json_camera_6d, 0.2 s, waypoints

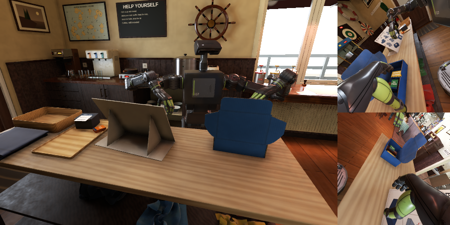R -22 -8 1037, -4 96 27, 86 17 -48, 66, tips 15 6 125, 21 87 126, 4 87 125, -13 88 121, -27 89 109. L 508 -34 987, -19 93 32, 96 11 24, 96, tips 15 12 123, 21 -106 124, 4 -107 125, -13 -107 121, -28 -104 102. Base. Camera 518, -1 -93 -36
{"right": {"position": [-0.022, -0.008, 1.037], "rotation": [0.514, -0.214, 0.831, 0.857, 0.175, -0.485], "gripper": 0.066, "thumb": [0.015, 0.006, 0.125], "index": [0.021, 0.087, 0.126], "middle": [0.004, 0.087, 0.125], "ring": [-0.013, 0.088, 0.121], "little": [-0.027, 0.089, 0.109]}, "left": {"position": [0.508, -0.034, 0.987], "rotation": [-0.190, -0.349, 0.918, 0.963, 0.114, 0.243], "gripper": 0.096, "thumb": [0.015, 0.012, 0.123], "index": [0.021, -0.106, 0.124], "middle": [0.004, -0.107, 0.125], "ring": [-0.013, -0.107, 0.121], "little": [-0.028, -0.104, 0.102]}, "base": [0.000, 0.000, 0.000]}

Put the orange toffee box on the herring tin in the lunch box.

{"right": {"position": [-0.023, -0.008, 1.037], "rotation": [0.506, -0.215, 0.835, 0.861, 0.171, -0.478], "gripper": 0.066, "thumb": [0.015, 0.006, 0.125], "index": [0.021, 0.087, 0.126], "middle": [0.004, 0.087, 0.125], "ring": [-0.013, 0.087, 0.121], "little": [-0.028, 0.089, 0.109]}, "left": {"position": [0.508, -0.035, 0.987], "rotation": [-0.191, -0.347, 0.918, 0.963, 0.115, 0.244], "gripper": 0.096, "thumb": [0.015, 0.013, 0.123], "index": [0.021, -0.106, 0.124], "middle": [0.004, -0.107, 0.125], "ring": [-0.013, -0.107, 0.121], "little": [-0.028, -0.104, 0.102]}, "base": [-0.026, -0.112, -0.044]}
